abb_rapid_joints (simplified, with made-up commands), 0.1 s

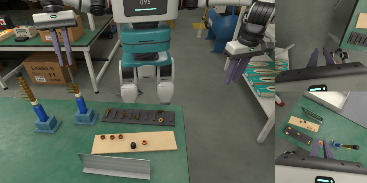R joints 139 68 -120 117 -82 77 35, 469 -303 304, 39 7 -92, 19 -98 0, 19. L joints 95 58 -92 95 -83 96 -131, 457 324 177, -10 -3 -99, 21 -98 0, 26. Torso joints 363. Base. Camera 1028 -31 590, -79 -3 -62, 1 100 -6
T_ROB_R: MoveAbsJ [138.7,67.8,-120.4,116.9,-81.5,76.8,35.1], v10, fine, tool0;
T_ROB_R: g_MoveTo 18.6;
T_ROB_L: MoveAbsJ [94.9,57.9,-91.8,94.6,-82.5,96.0,-130.9], v10, fine, tool0;
T_ROB_L: g_MoveTo 25.9;
Set_torso [363.2];
Set_base [0.0,0.0,0.0];

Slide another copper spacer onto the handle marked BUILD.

T_ROB_R: MoveAbsJ [137.2,68.5,-121.0,118.0,-83.3,75.4,35.7], v80, fine, tool0;
T_ROB_R: g_MoveTo 17.1;
Set_base [-0.1,0.0,0.0];
